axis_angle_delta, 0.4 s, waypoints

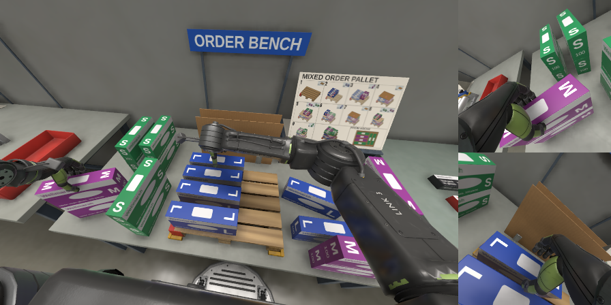R 500 118 188, 1 0 -100, 100 3 1, 63, tips 15 8 124, 21 85 125, 4 85 125, -12 86 122, -27 85 110. L 314 569 198, -1 0 -100, -92 -39 1, 47, tips 16 -16 124, 21 -78 125, 4 -78 125, -13 -78 122, -28 -89 109. Base. Camera 101 16 654, 68 9 -73, 14 -99 0

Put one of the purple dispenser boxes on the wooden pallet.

right position: -0.4 -8.1 4.0; rotation: -0.01 -0.01 1.00 11.3; gripper: 6.9; thumb: 0.0 -0.3 0.0; index: 0.0 0.3 0.0; middle: 0.0 0.3 0.0; ring: 0.0 0.3 0.0; little: -0.1 0.6 -0.2
left position: 0.2 -0.8 6.7; rotation: -0.07 -0.01 -1.00 1.6; gripper: 3.1; thumb: 0.2 -3.3 -0.8; index: -0.1 1.9 -0.4; middle: 0.0 1.2 -0.2; ring: 0.1 0.5 -0.1; little: 0.0 0.3 0.1
